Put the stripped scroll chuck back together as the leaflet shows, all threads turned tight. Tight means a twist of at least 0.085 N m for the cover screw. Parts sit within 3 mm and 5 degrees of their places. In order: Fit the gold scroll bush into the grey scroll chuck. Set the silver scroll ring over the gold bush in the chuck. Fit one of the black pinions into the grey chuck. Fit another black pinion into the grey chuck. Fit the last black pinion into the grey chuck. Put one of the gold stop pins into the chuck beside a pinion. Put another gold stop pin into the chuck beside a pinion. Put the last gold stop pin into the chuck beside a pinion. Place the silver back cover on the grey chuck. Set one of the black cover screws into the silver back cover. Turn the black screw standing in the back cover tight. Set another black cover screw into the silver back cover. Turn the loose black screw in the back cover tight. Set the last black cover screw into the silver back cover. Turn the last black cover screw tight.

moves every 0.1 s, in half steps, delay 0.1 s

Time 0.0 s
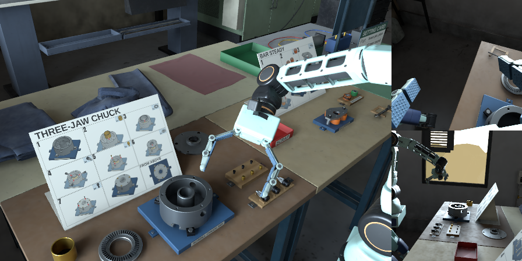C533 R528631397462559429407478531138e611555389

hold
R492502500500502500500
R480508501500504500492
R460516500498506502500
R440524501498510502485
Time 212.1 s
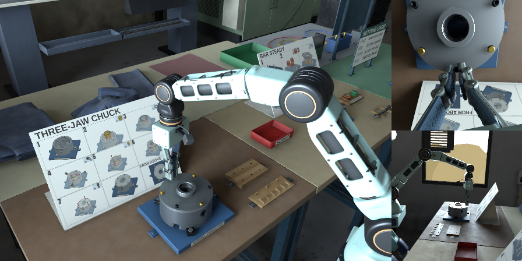C533 R489669450500600500426500433008e561578405

R500500498500616498500
R500500498500618498500
R500500498500616500500
R500500498500618500500
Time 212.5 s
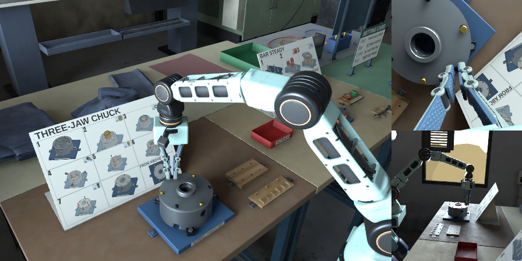C533 R489669450500600500401500514008e559579400

R500500498500616498500
R500500500500616498500
R500500500500616500500
R500500500500616500500
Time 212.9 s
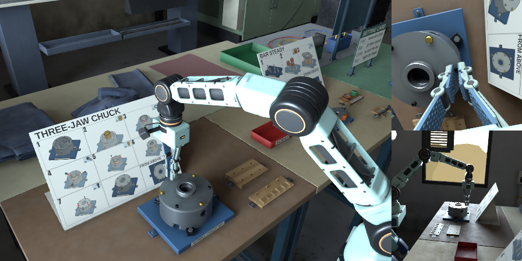C533 R489669450500600500446500584008e556580396

R500500500500616498500
R500500500500616498500
R500500500500618498500e481516473
R500500500500588500500
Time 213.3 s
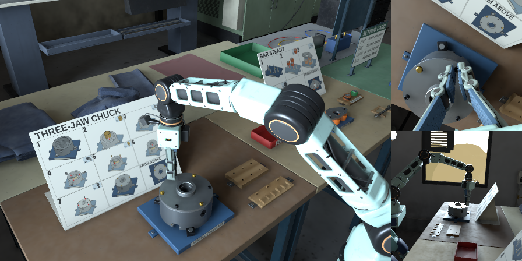C533 R489669450500600500530500595008e552583391

R500500500500544500500
hold
hold
R500500500500498500510
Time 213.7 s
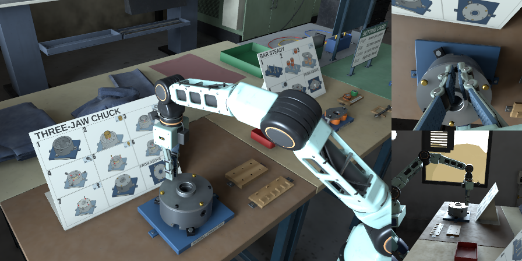C533 R489669450500600500548500588008e551584390

hold
hold
hold
R500500500500492500500
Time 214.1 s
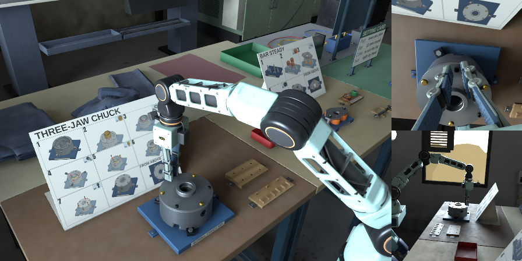C533 R489669450500600500548500588018e552584390

R500500500500452500500
R500500500502408500500
R500500500502388500500
R500500500500384500500
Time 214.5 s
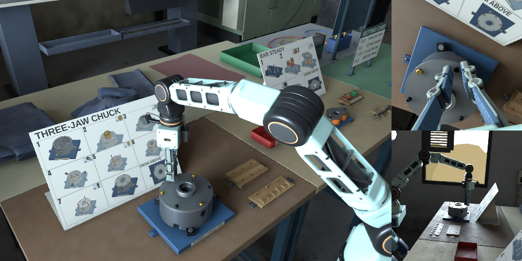C533 R489669450500600500493500600018e554582393

R500500502500384500500
R500500500500382502500
R500500498500384502500
R500500500500384500500
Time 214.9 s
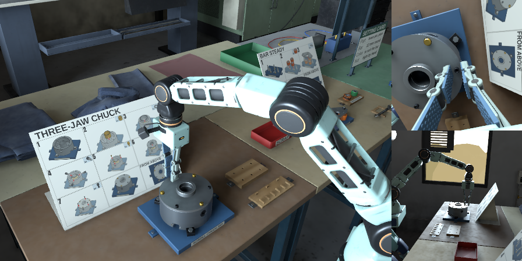C533 R489669450500600500419500558018e557579398

R500500500500384500500
R500500500500384500500
R502500500500384502500
R500500500500384502500
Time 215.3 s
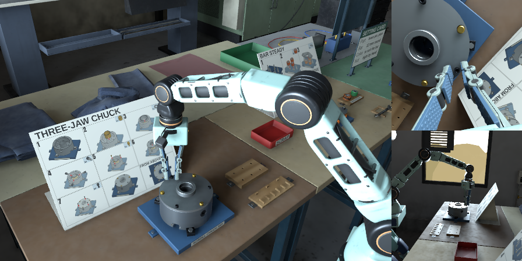C533 R489669450500600500403500476018e560578403

R500500502500384500500
R500500500500384500500e507502516
R500500500500384500500
R500500498500382500500
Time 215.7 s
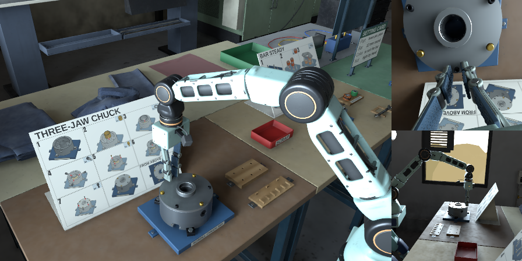C533 R489669450500600500457500410018e562578407

R500498502500384500500
R500500502500386502500
R500500500500384502500
R500500500500384500500
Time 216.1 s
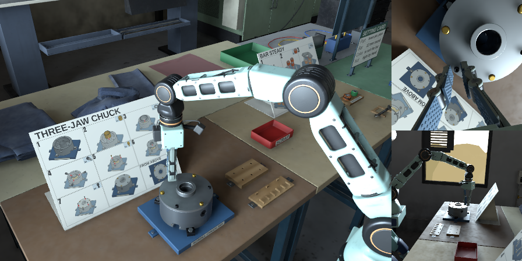C533 R489669450500600500540500408018e565577412

R500500500500382500500
R500502500500384502500
R500500500500384502500
R500500500500392500482
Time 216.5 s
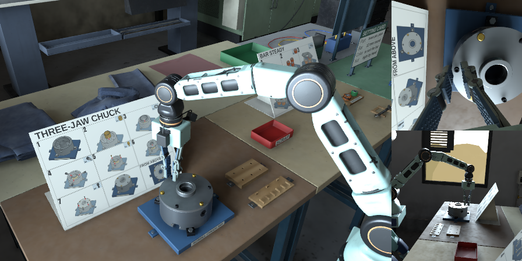C533 R489669450500600500592500462018e567578415

R500500500500432500500
R500500500500476500500
R500500500500496500500
R500500500500508500500
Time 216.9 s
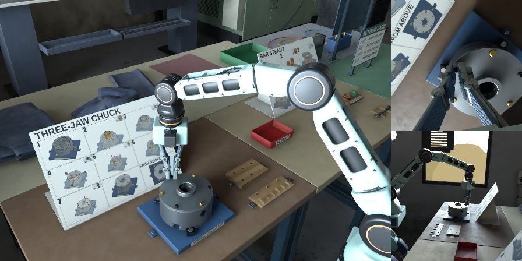C533 R489669450500600500600500502008e568579418

R500500500500548500500
R500500500500592500500
R500500500500614500500
R500500500500616498500
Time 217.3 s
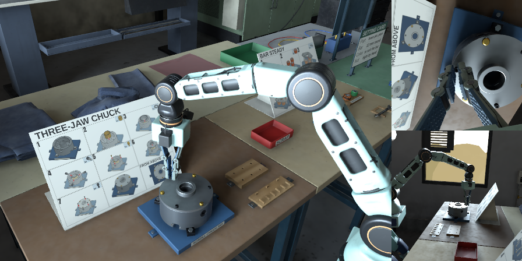C533 R489669450500600500591500458008e567578416

R500500500500618498500
R500500500500616498500
R500500500500618498500
R500500500500618498500
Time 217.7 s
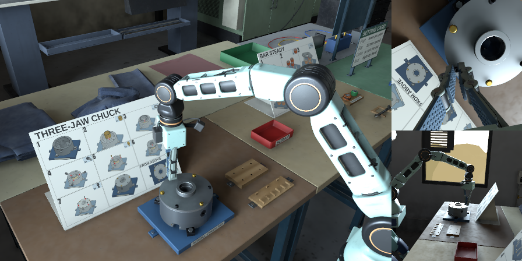C533 R489669450500600500515500401008e564578411

R500500500500616500500e485500471
R500500500500618500500
R500500500500616498500
R500500500500616498500
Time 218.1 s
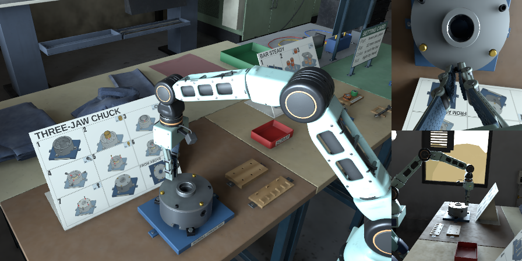C533 R489669450500600500442500418008e562578406

R500500498500616498500
R500500498500616500500
R500500498500616500500
R500500500500616498500
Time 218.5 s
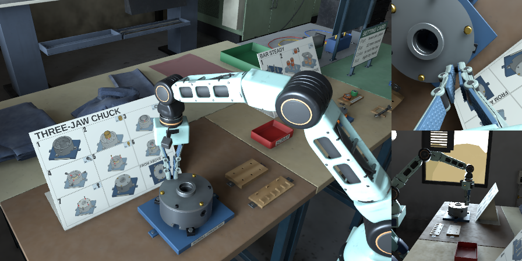C533 R489669450500600500400500491008e560579402

R500500500500616498500
R500500500500616498500
R500500500500616500500
R500500500500618500500
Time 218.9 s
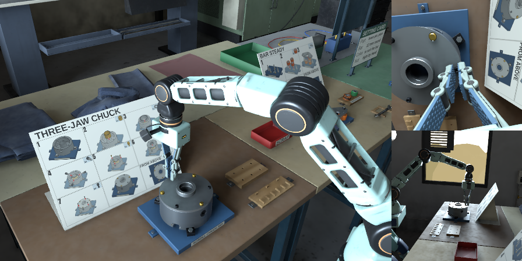C533 R489669450500600500437500578008e556580397

R500500500500618498500
R500500500500616498500
R500500500500616498500
R500500500500610500500
